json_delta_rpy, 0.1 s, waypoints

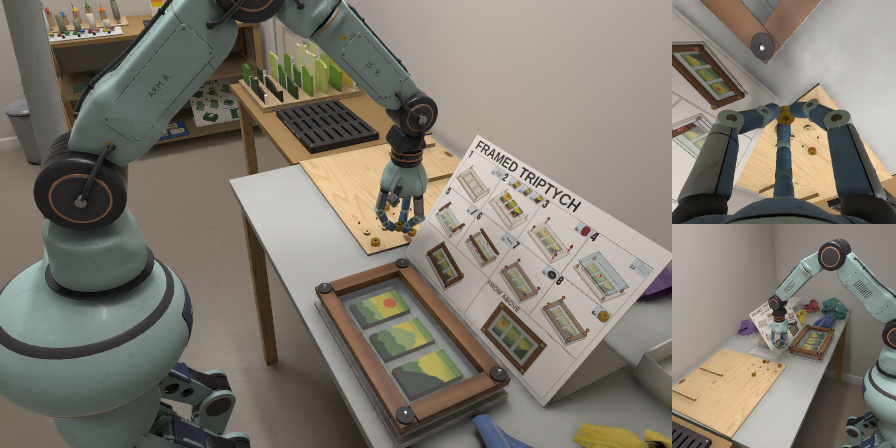R 513 -55 903, 0 1 -100, -25 97 0, 15, tips 0 -14 146, 14 8 146, -14 8 146. Base. Camera 63 -712 1478, 34 73 -59, 91 -42 -1

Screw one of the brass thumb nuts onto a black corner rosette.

{"arm": {"position": {"x": -19.8, "y": -41.8, "z": 6.3}, "rotation": {"roll": -0.3, "pitch": 0.3, "yaw": 31.5}, "grip": 0.01, "thumb": {"thumb_x": 0.0, "thumb_y": 11.4, "thumb_z": -5.8}, "index": {"index_x": -15.7, "index_y": -8.6, "index_z": -9.0}, "middle": {"middle_x": 15.8, "middle_y": -8.4, "middle_z": -9.1}}, "base": {"forward": 0.5, "left": 0.1, "turn_left": 0.0}}
